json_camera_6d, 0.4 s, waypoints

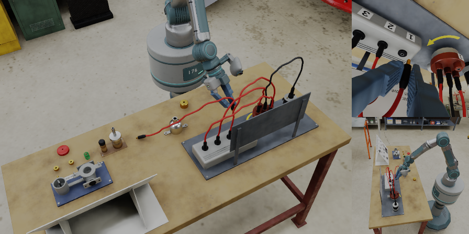R 233 -57 1455, 49 81 33, 73 -58 37, 13. Base. Camera 1212, -6 -68 -73
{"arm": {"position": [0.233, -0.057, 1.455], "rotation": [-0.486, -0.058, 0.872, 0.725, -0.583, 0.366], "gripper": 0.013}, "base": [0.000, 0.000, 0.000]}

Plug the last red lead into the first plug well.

{"arm": {"position": [0.270, 0.014, 1.455], "rotation": [-0.525, 0.050, 0.849, 0.690, -0.560, 0.460], "gripper": 0.000}, "base": [0.000, 0.000, 0.000]}
